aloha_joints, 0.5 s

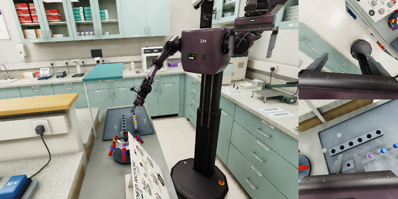R joints -28 53 -9 117 -9 -67 104, 387 -391 155, 40 -40 -83, -79 -60 -9, 27. L joints -7 144 20 100 -84 54 117, 421 353 609, 0 0 -100, 0 -100 0, 110. Torso joints 941. Base. Camera 1098 518 684, -66 -66 -36, -70 72 -5
[-0.130, 2.519, 0.346, 1.741, -1.462, 0.939, 2.038, 1.00, -0.496, 0.920, -0.159, 2.042, -0.160, -1.164, 1.820, 0.25, 0.941, 0.000, 0.000, 0.000]

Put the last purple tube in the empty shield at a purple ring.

[-0.133, 2.519, 0.346, 1.739, -1.460, 0.938, 2.039, 1.00, -0.640, 0.973, -0.137, 1.989, -0.056, -1.166, 1.866, 0.25, 0.941, 0.000, 0.000, 0.000]
